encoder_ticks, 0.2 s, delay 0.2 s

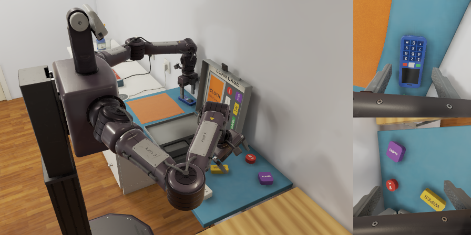R joints 68 73 -63 123 -77 -24 35, 498 -288 946, 50 0 -87, -86 -15 -49, 110. L joints 90 32 -99 40 -83 7 23, 626 360 869, 0 0 -100, 97 26 0, 70. Torso joints 686. Base. Camera -62 -966 1700, 35 75 -55, 91 -42 0
2822,2878,1336,3447,1167,1776,2449,110,3070,2414,918,2500,1100,2130,2311,70,686,0,0,2048

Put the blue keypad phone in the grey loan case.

2802,2873,1361,3446,1156,1775,2449,110,3057,2408,912,2488,1112,2134,2306,70,684,0,0,2048
